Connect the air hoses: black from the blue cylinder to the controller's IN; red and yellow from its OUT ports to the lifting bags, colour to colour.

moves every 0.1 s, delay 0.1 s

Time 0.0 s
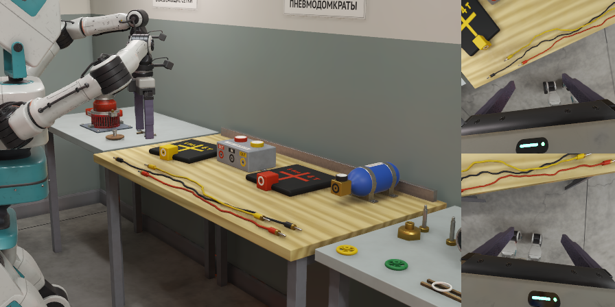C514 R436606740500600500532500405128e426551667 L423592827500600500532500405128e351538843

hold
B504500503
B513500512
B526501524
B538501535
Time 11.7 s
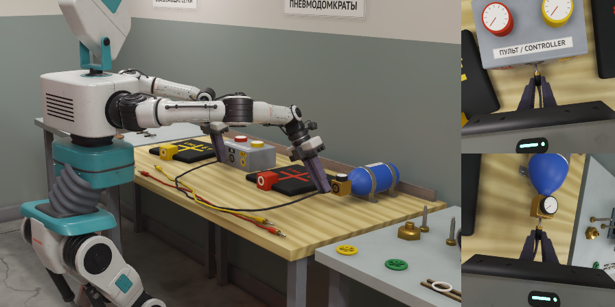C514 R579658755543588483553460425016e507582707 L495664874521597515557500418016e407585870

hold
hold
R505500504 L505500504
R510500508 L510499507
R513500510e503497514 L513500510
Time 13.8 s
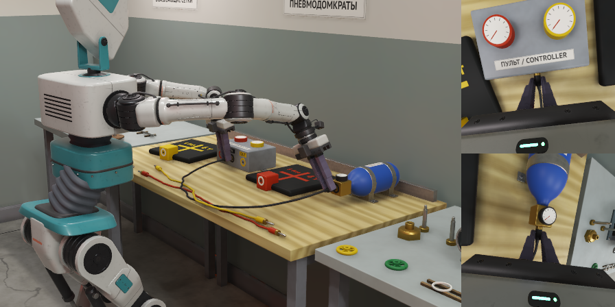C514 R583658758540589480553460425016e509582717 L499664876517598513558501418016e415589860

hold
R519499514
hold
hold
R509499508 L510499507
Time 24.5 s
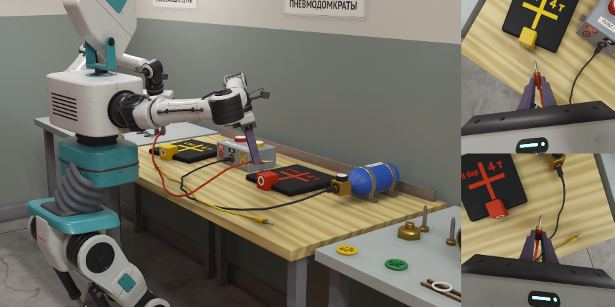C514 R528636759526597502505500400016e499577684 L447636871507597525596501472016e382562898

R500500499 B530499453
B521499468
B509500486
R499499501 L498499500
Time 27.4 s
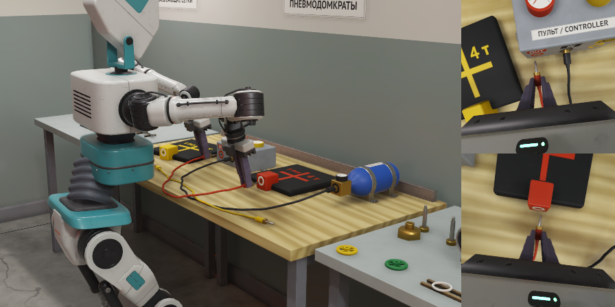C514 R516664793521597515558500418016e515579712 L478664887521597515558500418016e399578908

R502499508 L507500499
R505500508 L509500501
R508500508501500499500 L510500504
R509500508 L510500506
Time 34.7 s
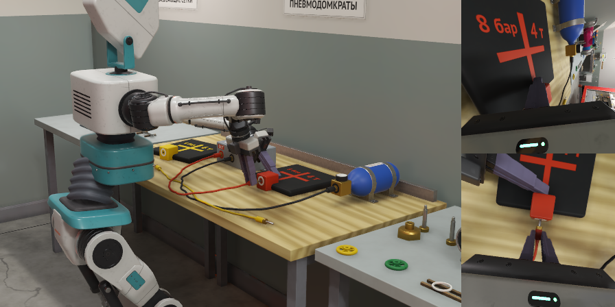C514 R521664798521597515558500418016e516579716 L544664814545557431530418452000e441614872

R513500509 L490502492
R514500510 L492502487e501498500
R516499511 L493502485e503497497
R520499514
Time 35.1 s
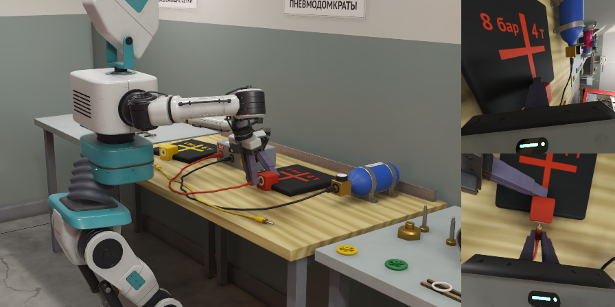C514 R522664800518597513558500418016e516579719 L544664814547557433530418452000e440613874

R523499516 L490502483
R526499518504500495500 L485502482
R527499519 L482502480
hold
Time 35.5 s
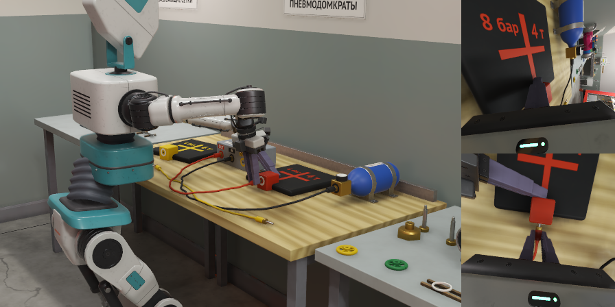C514 R524664800515598509558499419017e517579722 L544664815549557434531418452000e439613875

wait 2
R523497516
R523496516
R523495516
hold
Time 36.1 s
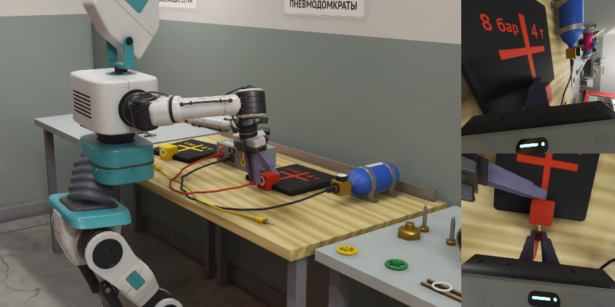C514 R524664801515598509558499419016e517579722 L544664815549557434531418452000e439613876

R522494514
hold
L482502479
hold
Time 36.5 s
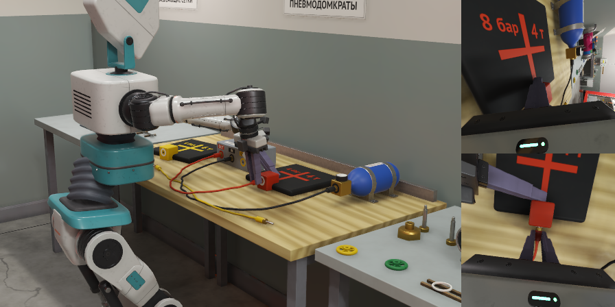C514 R525664801514598510558500419016e517579722 L544664815549557434531418452000e439613876

hold
R521494514
R522493515
R524493516 L481502478
R523492515
R523492515
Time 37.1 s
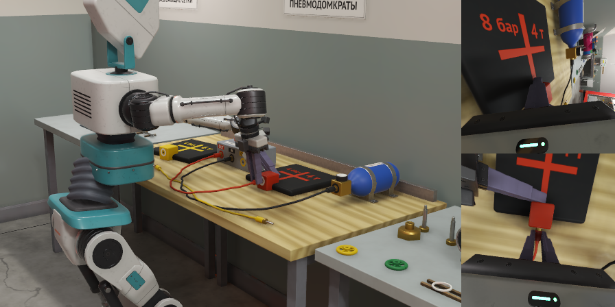C514 R525664802514599510559499419016e517579722 L544664815549557434531418452000e439613876

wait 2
R512496508 L492502485
R502498502 L501502492
R499499500 L504502495
R498499500 L506502498
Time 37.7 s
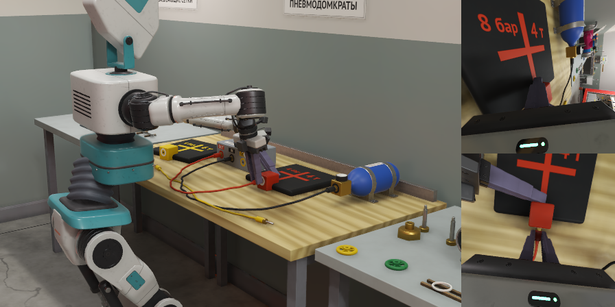C514 R525664802520597513558499419016e517580720 L545664814545557431530418452000e442613871

L504502501
R498499499 L503501500500500500500
hold
hold
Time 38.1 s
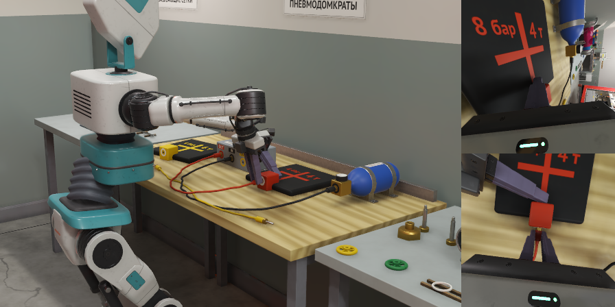C514 R525664802521597514558499419016e517580719 L546664814543557430530418452000e443613869

R500500500500500500500
hold
hold
hold
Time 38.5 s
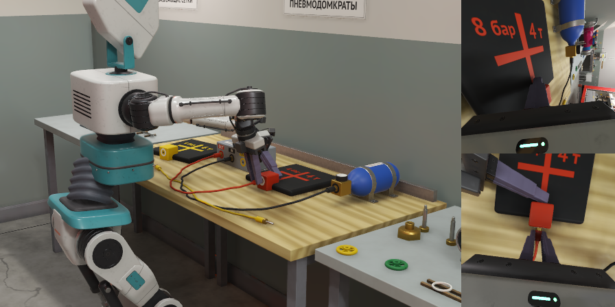C514 R525664802521597514558499419016e517580719 L546664814543557430530418452000e443613869

R500500499500500500528
hold
hold
hold
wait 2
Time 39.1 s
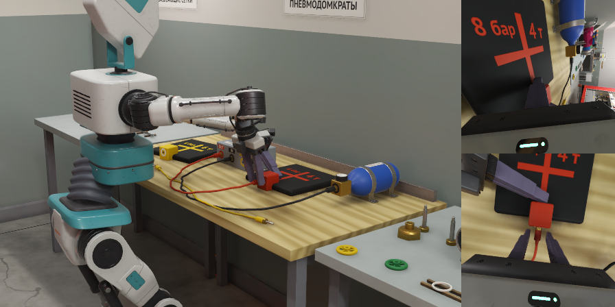C514 R525664801521597514558499419044e517580719 L546664814543557430530418452000e443613869

hold
R499497500 L500497500
R498492499501501499500 L500490501501498500500
R498484497501504499500 L497479504503495501500
R500477494500507500500 L491470507505492502540
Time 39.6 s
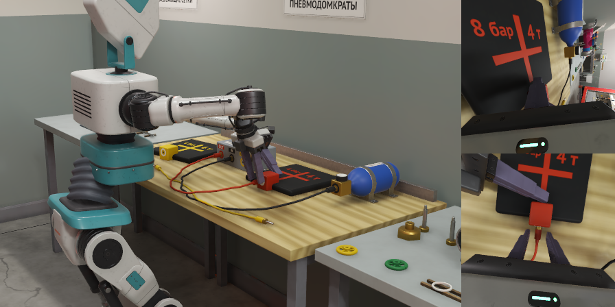C514 R525659800522596514555500416044e516578718 L545658815546560435534420451000e441610874

R500475489500510500500 L482468512507488504540
R500475483500513500500 L473471516508484505540
R501479476500516500500 L464478519508482506540
R501484470500518501500 L456486521508481508500
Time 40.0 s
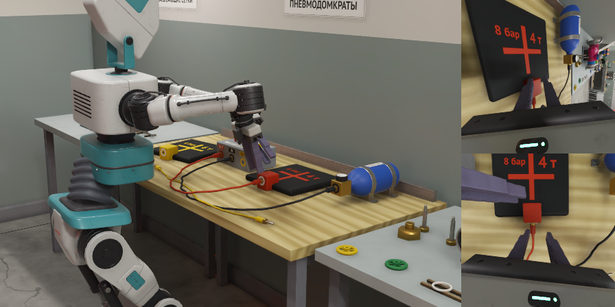C514 R525650794525596510539500408044e514574712 L534647822555569453549428451044e432589890

R501490465500519500500 L451493524509480509500
R500494460499520500500 L447498526509479510500
R500497457499521500500e489499471 L444501528509479511500
R500498457500521500500e487500470 L443502529509479512500
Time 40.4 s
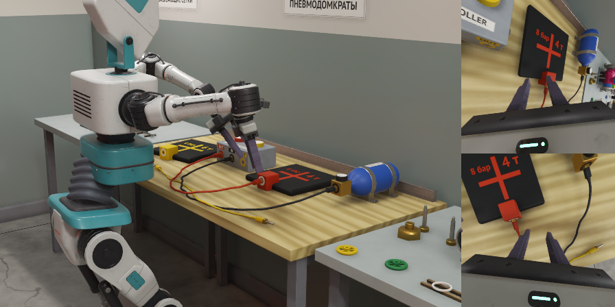C514 R525646776526596503509500400044e510573700 L511645834556581481571442461044e421569896

R500499457500521501500 L442502528508478512500
R500500457499521501500 L441503528508478513500
R500501457499521500500 L440503528507479514500e486482501
R500501457499521500500 L440502528506479514500e485483501
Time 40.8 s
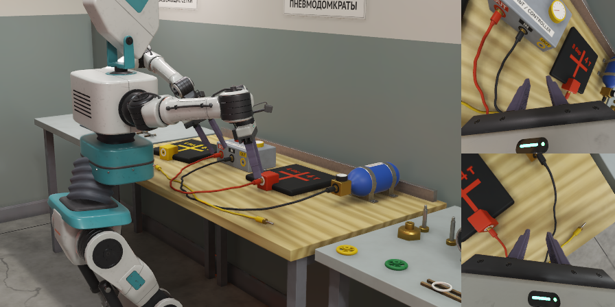C514 R525646757525597494477501403044e503576686 L486646846543590506589459482044e413561898

R499502457499521500500 L439502527506479514500e485488502
R500503457499521500500 L439503526505479515500e484491504
R500505458500520500500 L439504526503479515500e482495505
R499508460500519500500 L439506525502480515500e480499506
